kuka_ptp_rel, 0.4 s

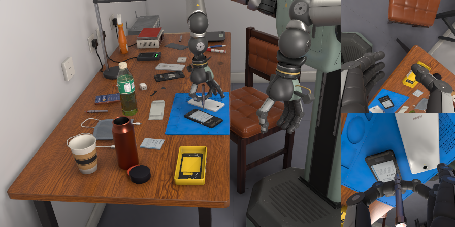R joints 116 45 -127 125 -60 7 -24, 428 -201 66, -2 9 -100, -99 -17 0, 5, tips 0 -13 129, 23 81 144, 0 10 131, -23 81 144. L joints 139 55 -126 125 -76 15 -26, 472 291 216, 18 0 -98, 98 -2 18, 52, tips 0 36 145, 23 -34 146, 0 -34 146, -23 -34 146. Torso joints 629. Base. Camera 1056 971 770, -33 -80 -49, -90 42 -8

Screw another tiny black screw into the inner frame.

R: PTP_REL {A1 -1.30, A2 -3.12, A3 1.37, A4 -3.89, A5 -3.60, A6 4.39, A7 -51.75}
R: GRIP(0.0)
L: PTP_REL {A1 0.07, A2 0.01, A3 0.03, A4 0.00, A5 -0.05, A6 0.07, A7 -0.01}
L: GRIP(52.3)
